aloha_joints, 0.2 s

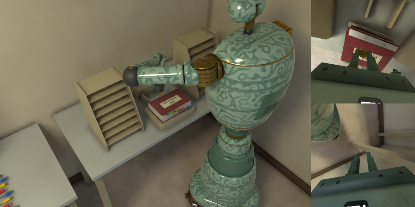R joints 13 34 -112 65 -29 -59 -111, 134 -281 592, 52 1 -85, 85 1 52, 22. L joints 86 53 -106 115 -128 87 46, 389 238 969, -1 0 -100, 12 -99 0, 22. Torso joints 425. Base. Camera -648 926 2041, 62 -38 -69, -58 -82 -6
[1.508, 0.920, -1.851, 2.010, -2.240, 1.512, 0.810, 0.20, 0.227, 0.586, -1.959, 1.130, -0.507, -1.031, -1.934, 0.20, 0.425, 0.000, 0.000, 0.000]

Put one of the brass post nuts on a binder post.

[1.471, 0.773, -1.833, 1.943, -2.258, 1.505, 0.882, 0.00, 0.226, 0.585, -1.959, 1.129, -0.508, -1.032, -1.933, 0.20, 0.425, 0.000, 0.000, 0.000]
